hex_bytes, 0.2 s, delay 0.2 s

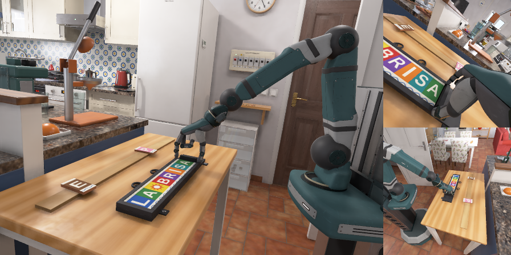R 15 273 778, -5 99 -15, -95 1 32, 47, tips 15 4 124, 15 89 126, 6 44 68. Camera 308, 2 22 98, 100 -10 0

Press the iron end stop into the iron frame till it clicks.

8017FD78F8008008008478008008008008008008007FC80F
